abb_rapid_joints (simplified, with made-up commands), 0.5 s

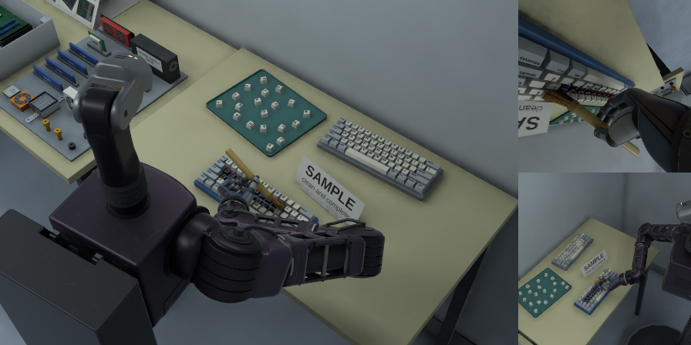R joints 55 28 -108 124 -22 -74 -36, 431 33 98, 100 0 0, 0 73 -69, 10, tips 12 28 104, 21 50 105, 5 51 104, -9 36 47, -18 35 43. Torso joints 691. Base. Camera -360 -508 1260, 54 36 -76, 53 -85 -2
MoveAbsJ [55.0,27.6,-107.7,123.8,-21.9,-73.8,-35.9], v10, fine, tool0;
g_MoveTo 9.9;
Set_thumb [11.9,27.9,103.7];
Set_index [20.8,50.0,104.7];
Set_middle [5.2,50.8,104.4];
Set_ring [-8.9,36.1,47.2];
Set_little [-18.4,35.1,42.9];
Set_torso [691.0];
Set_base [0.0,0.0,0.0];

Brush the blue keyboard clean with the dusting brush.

MoveAbsJ [53.6,18.1,-105.4,115.2,-19.4,-74.3,-37.0], v100, fine, tool0;
g_MoveTo 0.0;
Set_thumb [16.5,51.9,93.7];
Set_index [17.9,39.3,100.7];
Set_middle [4.6,37.9,97.7];
Set_ring [-9.1,36.3,47.2];
Set_little [-17.8,34.3,43.6];
Set_base [0.2,0.1,0.0];
